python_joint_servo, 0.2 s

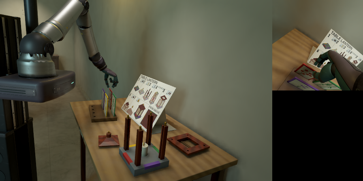R joints -80 53 5 87 113 -39 -67, 220 566 984, 1 1 -100, 91 41 1, 19, tips 15 30 125, 23 64 126, 6 64 126, -10 40 66, -22 39 60. Torso joints 832. Base. Camera 507 -671 1294, -8 96 -26, 99 10 7
arm.servo_j([-1.393, 0.924, 0.085, 1.518, 1.965, -0.673, -1.174])
arm.gripper.move(0.019)
arm.move_thumb(0.015, 0.030, 0.125)
arm.move_index(0.023, 0.064, 0.126)
arm.move_middle(0.006, 0.064, 0.126)
arm.move_ring(-0.010, 0.040, 0.066)
arm.move_little(-0.022, 0.039, 0.060)
torso.move(0.832)
base.move(0.000, 0.000, 0.000)

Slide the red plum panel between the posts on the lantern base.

arm.servo_j([-1.400, 0.960, 0.073, 1.507, 1.942, -0.656, -1.141])
arm.move_little(-0.021, 0.040, 0.059)
